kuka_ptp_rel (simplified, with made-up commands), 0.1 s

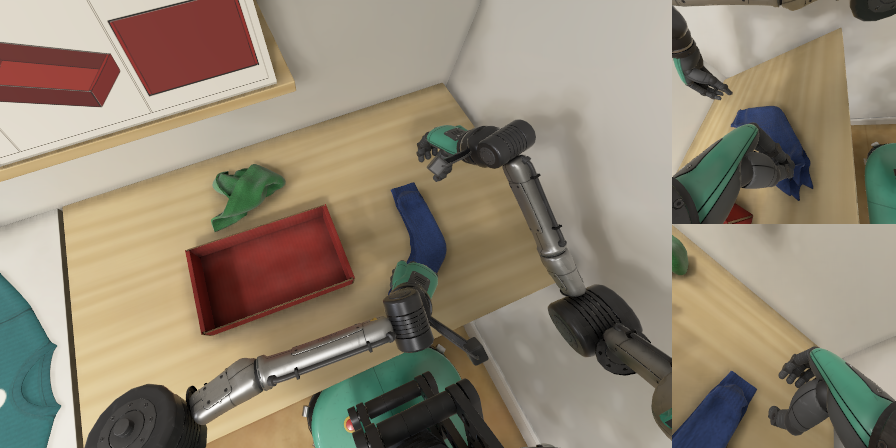R joints 31 19 -9 101 16 -86 12, 575 -238 81, -2 -1 -100, 100 0 -2, 42, tips 15 19 124, 21 75 126, 4 76 125, -13 76 121, -28 77 109. L joints 72 27 -91 120 44 -68 44, 337 -73 42, -7 10 -99, -59 80 12, 0, tips 14 -42 126, 21 -49 125, 4 -50 126, -13 -47 122, -27 -49 109. Torso joints 240. Base. Camera 300 103 676, 35 -14 -93, -38 -93 0

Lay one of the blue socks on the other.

R: GRIP(42.2)
L: PTP_REL {A1 -1.50, A2 1.65, A3 -0.77, A4 1.28, A5 -3.85, A6 2.00, A7 1.01}
L: GRIP(0.4)
